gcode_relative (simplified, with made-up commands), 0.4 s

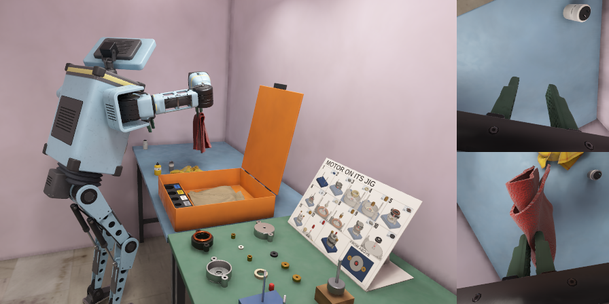R 549 -129 326, 15 -3 -99, -88 45 -14, 9. L 469 245 184, 32 7 -95, 81 50 31, 39. Base. Camera -682 -1512 642, 70 65 -28, 69 -72 5

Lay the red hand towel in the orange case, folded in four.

T1 G91 G1 X-3.0 Y-34.4 Z10.6 A-1.5 B-0.4 C11.9 S4.5
